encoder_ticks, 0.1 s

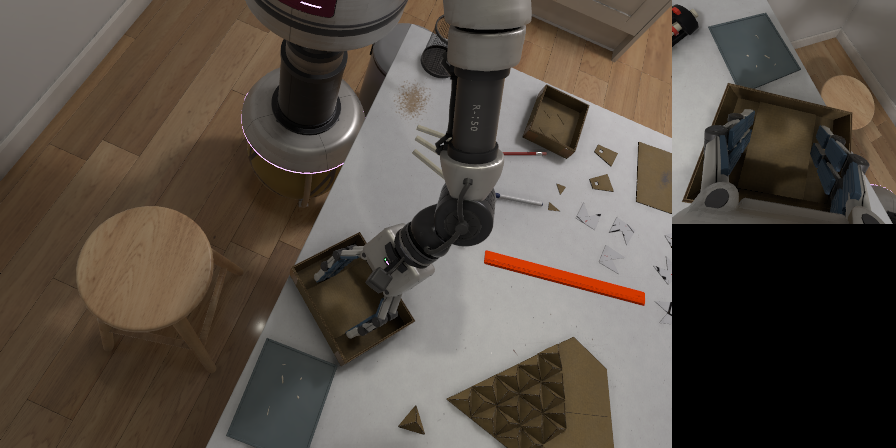R joints -40 81 63 -53 41 -60, 578 289 783, 43 -32 -85, -60 -80 0, 89. Torso joints 145. Camera 790 243 1521, -40 -2 -92, -38 91 15
1590,2975,2765,1447,2512,1360,89,145

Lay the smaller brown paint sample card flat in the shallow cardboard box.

1612,2974,2755,1521,2484,1280,99,145
